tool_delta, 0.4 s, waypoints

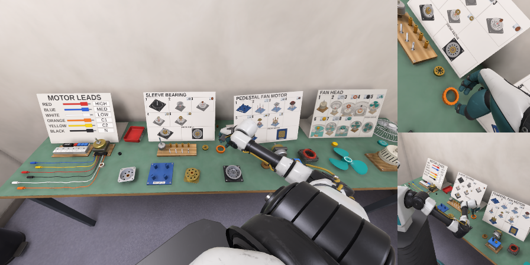R 145 629 531, 0 100 -1, -44 0 90, 26, tips 15 26 125, 23 67 125, 6 67 125, -10 40 66, -22 39 60. Base. Head -34 45. Camera 708, 0 72 70, 100 0 0

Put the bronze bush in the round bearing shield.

R501500499500500500499t500501500i501500500m500500500r500500499l500499500 B504449565 E501500
